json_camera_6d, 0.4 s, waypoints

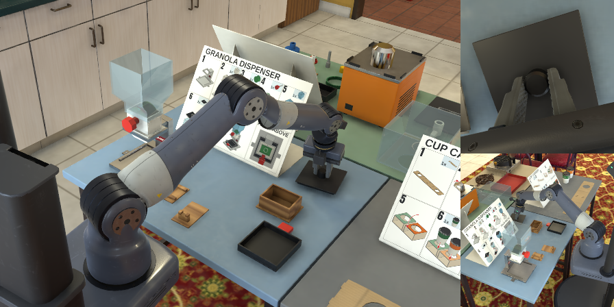R 278 54 1621, 8 67 74, 90 27 -34, 27. Base. Camera 991, 4 -82 -57
{"arm": {"position": [0.278, 0.054, 1.621], "rotation": [0.428, -0.693, 0.580, 0.900, 0.268, -0.344], "gripper": 0.027}, "base": [0.000, 0.000, 0.000]}

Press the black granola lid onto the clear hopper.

{"arm": {"position": [0.233, -0.026, 1.506], "rotation": [0.455, -0.686, 0.568, 0.886, 0.288, -0.363], "gripper": 0.000}, "base": [0.000, 0.000, 0.000]}
